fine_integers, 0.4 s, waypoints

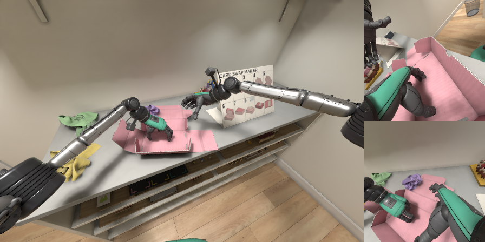R 593 -80 151, -30 68 -68, 96 20 -22, 96, tips 14 -36 108, 21 129 107, 4 129 109, -13 122 110, -30 117 92. L 560 56 18, 1 4 -100, 1 100 4, 77, tips 15 0 124, 24 -93 125, 6 -92 125, -10 -40 66, -21 -39 60. Base. Head -6 33. Camera 146 -8 489, 75 -9 -66, -10 -99 1
59321,-7986,15123,-15666,-17555,-4316,9600,1433,-3577,10756,2105,12893,10700,425,12892,10912,-1322,12195,10956,-3030,11680,9205,56010,5551,1849,160,31264,593,7702,1456,-32,12409,2421,-9277,12537,631,-9192,12475,-986,-4031,6623,-2146,-3912,5982,0,0,0,-1017,5789

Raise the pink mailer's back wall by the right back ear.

59500,-8205,13323,-15616,-17557,-4295,9600,1428,-3602,10713,2097,12941,10651,412,12987,10834,-1260,13041,10425,-3074,12379,8444,55809,5674,-7,140,31353,1346,8491,1546,52,12465,2170,-9732,12502,732,-10256,12686,-924,-4040,6621,-2092,-3900,5909,-9,5,-2,-993,5791
